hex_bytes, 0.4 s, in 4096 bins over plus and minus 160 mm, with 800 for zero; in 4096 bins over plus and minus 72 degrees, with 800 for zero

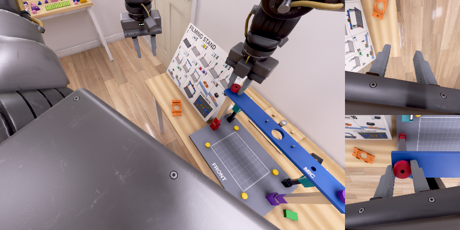R 203 349 311, 0 100 0, 68 0 -73, 29. L -91 323 448, 0 100 0, -98 0 -21, 42. Base. Camera 634, 0 86 51, 100 0 0

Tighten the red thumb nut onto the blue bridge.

7FD7FF8108027FDD29CA58008008008008008009EB800800800
